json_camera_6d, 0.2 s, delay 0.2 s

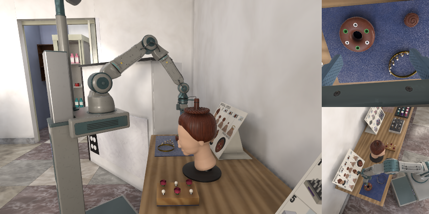R 150 94 1232, 1 98 18, 1 18 -98, 110. Camera 1183, -2 -98 -18
{"arm": {"position": [0.150, 0.094, 1.232], "rotation": [1.000, -0.009, 0.009, 0.011, 0.185, -0.983], "gripper": 0.110}}

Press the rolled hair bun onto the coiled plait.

{"arm": {"position": [0.162, 0.157, 1.310], "rotation": [1.000, -0.011, 0.009, 0.011, 0.186, -0.982], "gripper": 0.110}}
